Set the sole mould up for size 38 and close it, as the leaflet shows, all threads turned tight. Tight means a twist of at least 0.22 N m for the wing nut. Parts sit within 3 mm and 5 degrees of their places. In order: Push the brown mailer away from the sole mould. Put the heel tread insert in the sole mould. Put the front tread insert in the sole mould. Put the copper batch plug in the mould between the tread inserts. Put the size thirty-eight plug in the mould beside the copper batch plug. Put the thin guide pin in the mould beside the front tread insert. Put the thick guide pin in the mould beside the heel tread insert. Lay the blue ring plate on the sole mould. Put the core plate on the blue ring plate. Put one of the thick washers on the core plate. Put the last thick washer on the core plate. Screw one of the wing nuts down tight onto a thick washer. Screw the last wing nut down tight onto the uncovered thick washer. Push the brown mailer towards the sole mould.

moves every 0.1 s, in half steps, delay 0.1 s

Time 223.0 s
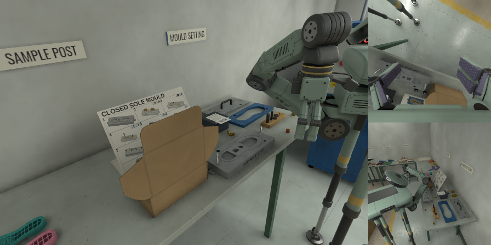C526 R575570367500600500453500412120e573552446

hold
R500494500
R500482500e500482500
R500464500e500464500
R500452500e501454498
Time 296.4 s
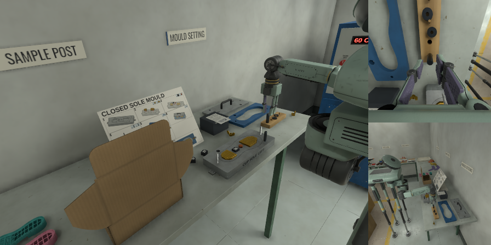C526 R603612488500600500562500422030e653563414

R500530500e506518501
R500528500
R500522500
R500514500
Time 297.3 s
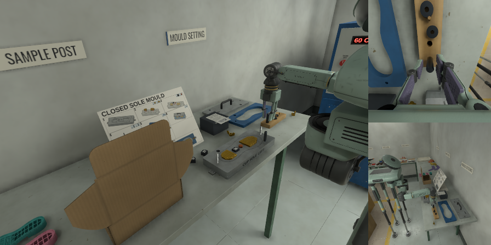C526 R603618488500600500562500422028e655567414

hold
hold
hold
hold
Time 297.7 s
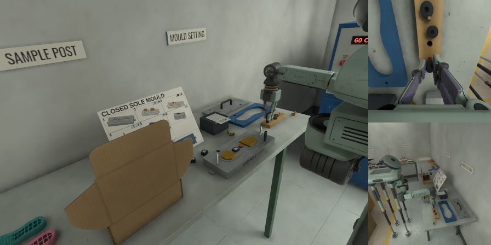C526 R603618488500600500562500422014e655567414

hold
hold
hold
R498488499
R498474499
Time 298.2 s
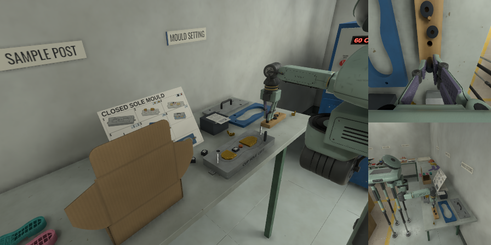C526 R603618488500600500562500422014e655566414

R500458500
R498450499
R488442492
R473442481500498500500
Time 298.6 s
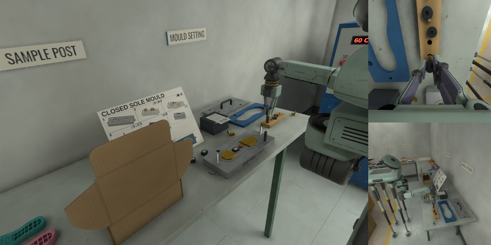C526 R602609487500600500562500422014e653561414

R452456465
R430470450500496500500
R416484439500496500500
R404486431497494501500
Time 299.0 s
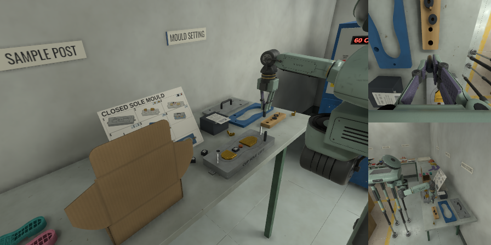C526 R591601480500600501564500423014e651556414

R400488425497494501500
R401488428e472482518
R404492427499496502500e470496526
R402494426499494502500e465512539
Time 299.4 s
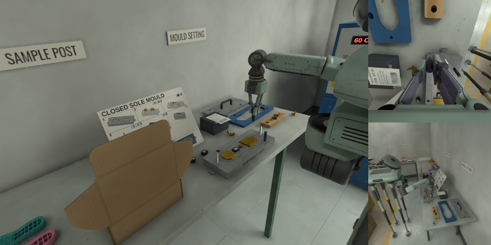C526 R571599464501600500566500425014e645552417

R401500424500494500500e457508540
R404504423500494500500e448492536
R404506421499494502500e444484531
R404508421499494502500e437508546
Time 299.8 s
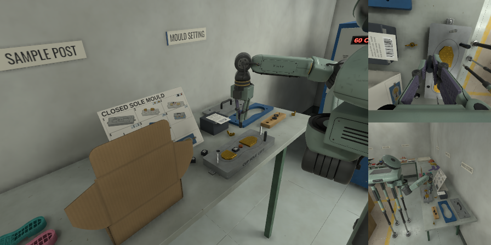C526 R553599450501600501569500428014e638553423

R410510423497492501500e429514549
R410512423497492501500e424500540
R425516433500494500500e432488524
R441520446499494502500
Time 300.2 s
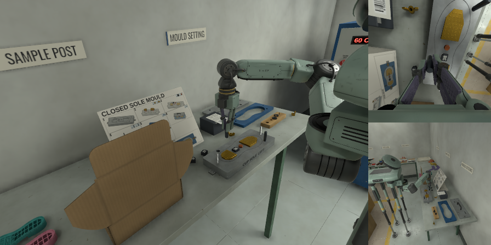C526 R534601434501600500573499432014e623552432

R462524467499496502500
R479526484
R492518494
hold
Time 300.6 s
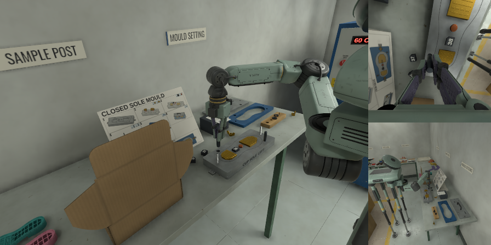C526 R525606425500600500575500433014e614552435

hold
hold
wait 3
R503506499
R503514499
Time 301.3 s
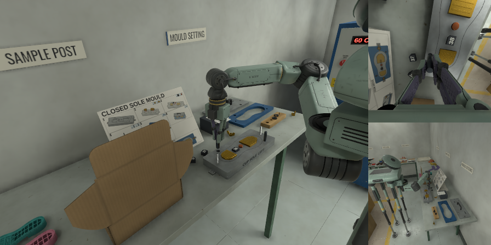C526 R524607425500600500575500434014e614552435

R502518501
R500516500
R500516500
R500514500
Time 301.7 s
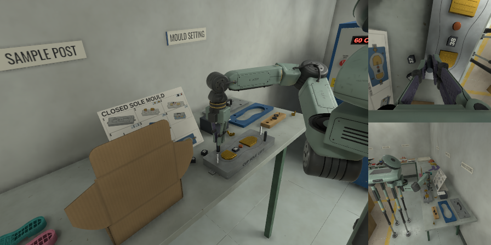C526 R525611425500600500575500434014e614553435

R500508500
hold
hold
R500510500
R500520500
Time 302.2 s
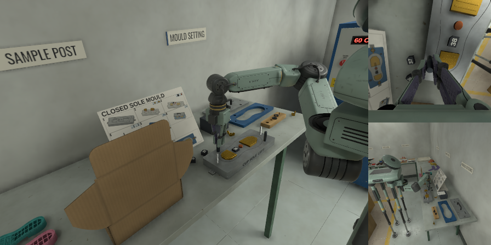C526 R525612425500600500575500433014e614554436

R500522500
R500516500
R500510500
R500504500
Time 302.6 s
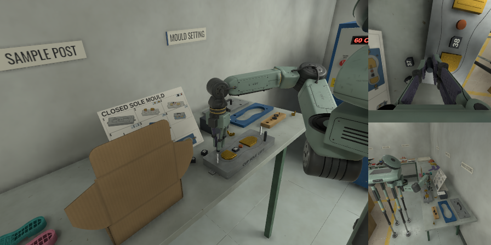C526 R524616425500600500575500434014e614555436

hold
hold
R500502500500500500511
R500500500
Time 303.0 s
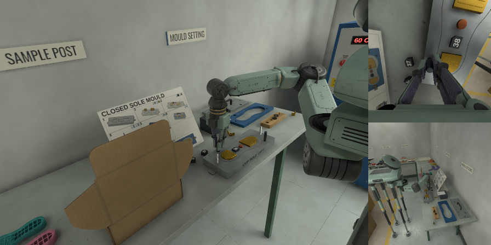C526 R524616425500600500575500434014e614555436

hold
hold
R502488501
R500474500
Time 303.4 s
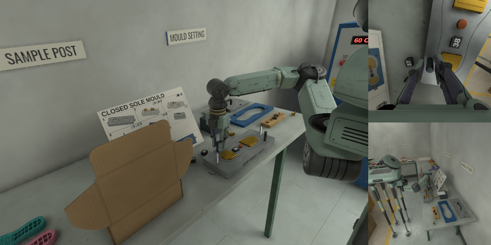C526 R525616425500600500575500434025e614555436

R500458500
R500450500
R508446506
R517452510e515492491
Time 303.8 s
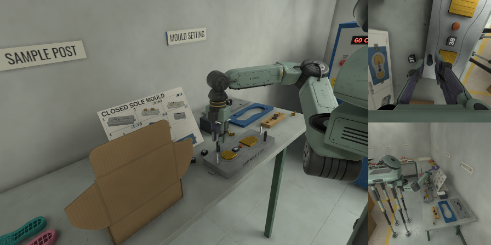C526 R525606426500600500575500434025e615551434

R531482519
R542512528500502500500
R543522526500504500500
R533514520500504500500
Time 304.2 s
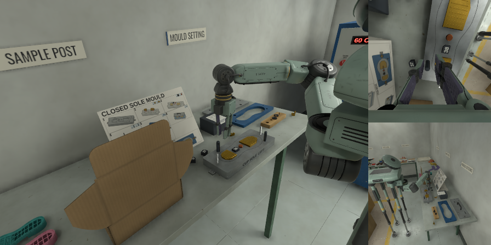C526 R532605430500600500574500433025e621553433

R517506510
hold
hold
hold
B500499500
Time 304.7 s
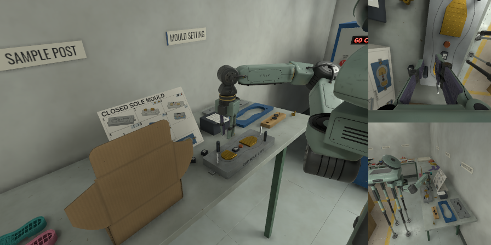C526 R535606432500600500573500432025e625554432

B501495500
B503490500
B505485500
B506481500
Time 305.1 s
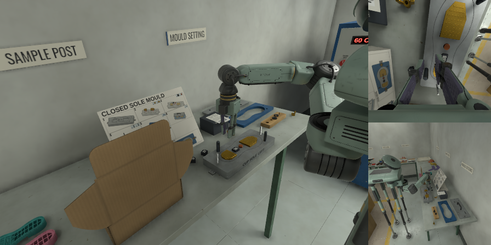C526 R537606434500600500573500432025e626554433

B507476500
B508472500
B509468500
B510464500
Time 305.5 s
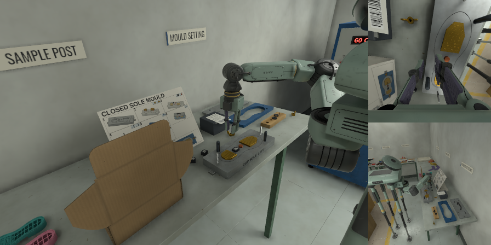C526 R544606444500600500573500432025e634554444

B511461501
B511459501
B512458500
B512457500
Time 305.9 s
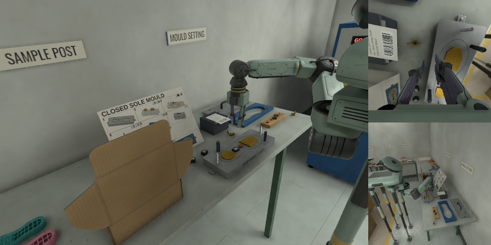C526 R553606456500600500573500432025e642554455

B513456500
B513454500
B512456500
B512456501
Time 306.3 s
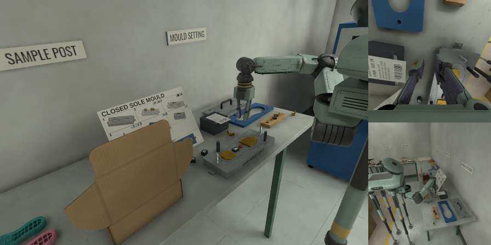C526 R566606474500600500573500432025e656554474

B512459501
R500500500 B511461500
B510464500
B509467500
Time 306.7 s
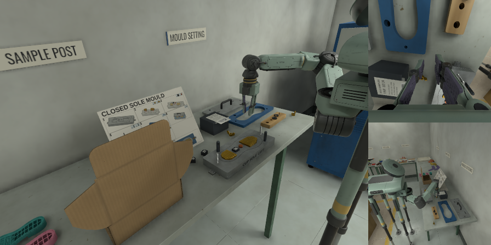C526 R576606487500600500573500432025e666554488

B509470500
B508474500
B506478500
B504483500
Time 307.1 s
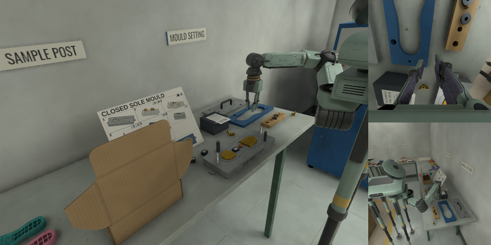C526 R583606497500600500573500432025e673554497

B503488500
B502494500
hold
hold
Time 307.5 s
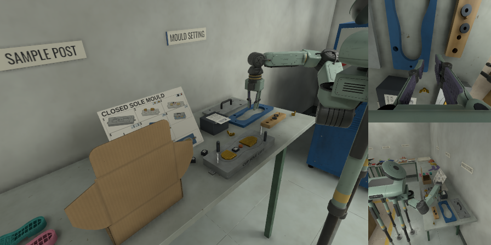C526 R585606500500600500573500432025e675554500

hold
hold
R512508512500502500525
R525516527500506500500
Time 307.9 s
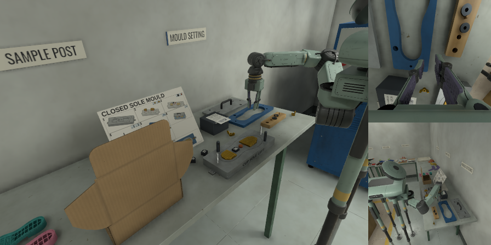C526 R585606500500600500573500432025e675554500

R542528548500510500500
R551536561500512500500
R552536564500512500500
R544530558500510500500
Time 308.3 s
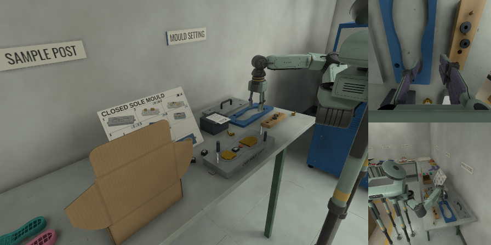C526 R594612510500600500568500427050e682558498

R530530540
R516530523500504500500
R506520507
hold
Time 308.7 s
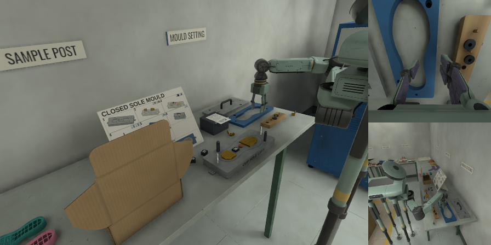C526 R599618517499600499565500424050e687563496

hold
hold
hold
R498514499
R499530497e502518505
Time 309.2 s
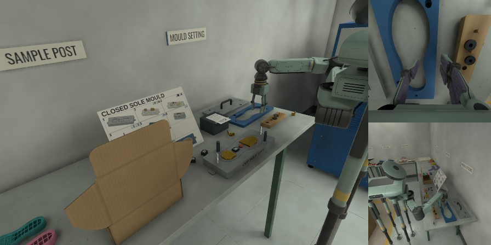C526 R599619517500600500565500424050e687563496

R499538497e501524507
R500536500
R500530500
R500526500
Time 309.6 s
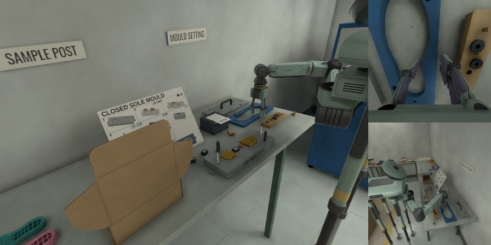C526 R599625517500600500565500424050e688567497

R500516500
R500506500
hold
R500500500500500500474
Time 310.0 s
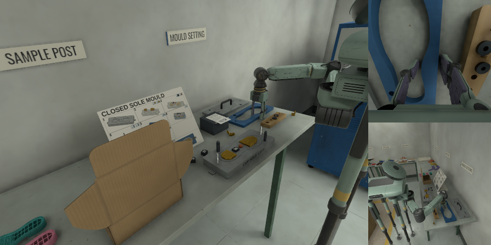C526 R599629517500600500565500424050e688568498

hold
hold
hold
hold
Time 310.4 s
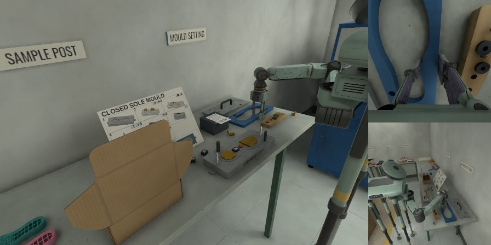C526 R599629517500600500565500424036e688568498

hold
hold
hold
hold
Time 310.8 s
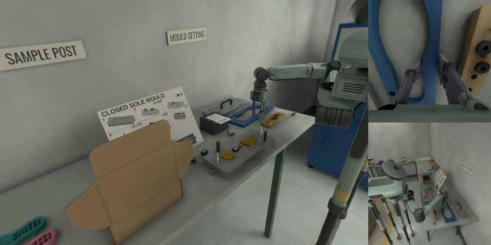C526 R599629517500600500565500424036e688568498

hold
R500496500502500501500
R500490500
R500480500504500502500
R500470500
R500466500505500504500
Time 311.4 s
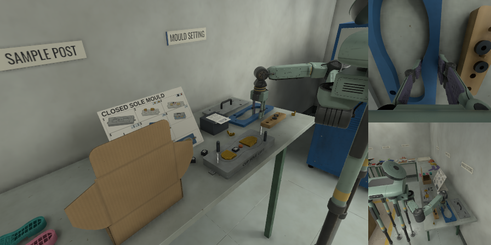C526 R599627517500600500565500424036e688567497

R499464502506500505500
R500462500506500505500
R500468500
R500480500505500504500
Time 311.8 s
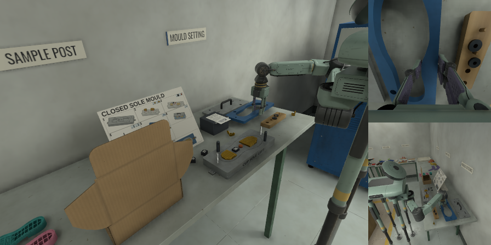C526 R599621517498600502565503424036e689564496

hold
hold
hold
R500492500505500503500
hold
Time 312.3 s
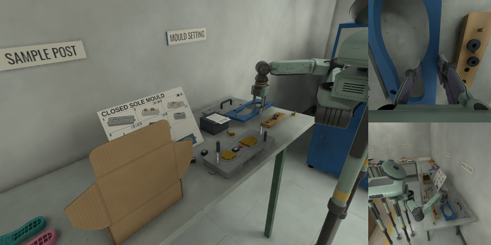C526 R599621517498600502565503424036e689564496

R500492500505500504500
hold
R500492500503498503500
R503486499504490502500
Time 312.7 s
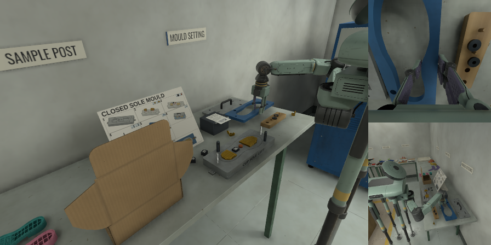C526 R599621517497600503565504424036e689564495

R506478496504482502500
R510468493503472503500
R510462492503462503500
R510460492503456503500
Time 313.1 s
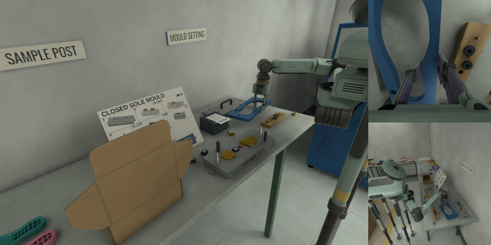C526 R601616516496600503579505439036e691565494

R511460490504454502500
R509460489504454502500e504514500
R508460488503454503500e502514501
R506462487501454503500e502510501
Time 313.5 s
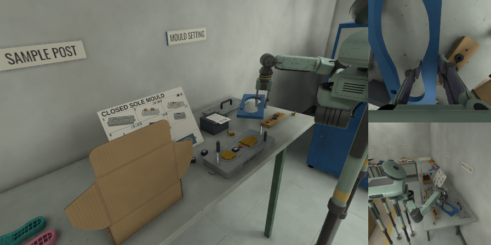C526 R603609514496600502596505471036e692567494

R506466487501454503500e504486491
R502468486501454503500e501472487
R500466485502454505500e500482491
R497468483500454504500e495500502
